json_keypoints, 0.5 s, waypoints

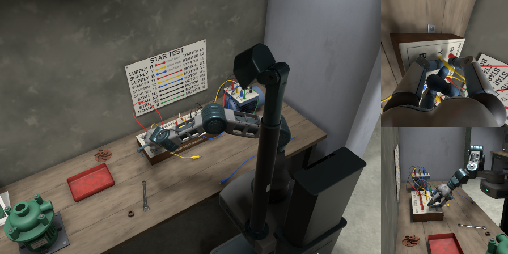R 633 272 856, 70 -10 -71, 54 -57 62, 0, tips 0 -16 158, 25 0 161, 0 -24 98, 1 0 150. Base. Camera -532 624 2006, 67 -32 -67, -49 -87 -7
{"arm": {"points": [548.8, 284.3, 940.7, 627.5, 277.6, 849.8, 638.3, 266.3, 862.3], "thumb": [0.0, -16.2, 158.3], "index": [24.5, 0.0, 161.4], "middle": [0.0, -23.7, 98.1], "ring": [1.0, 0.0, 150.3]}, "base": [0.0, 0.0, 0.000]}

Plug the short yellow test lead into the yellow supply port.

{"arm": {"points": [553.5, 303.9, 937.6, 628.9, 281.3, 846.4, 637.1, 267.9, 858.8], "thumb": [0.0, -13.3, 156.5], "index": [5.6, 0.0, 153.4], "middle": [0.0, -23.9, 97.9], "ring": [8.3, 0.0, 144.6]}}
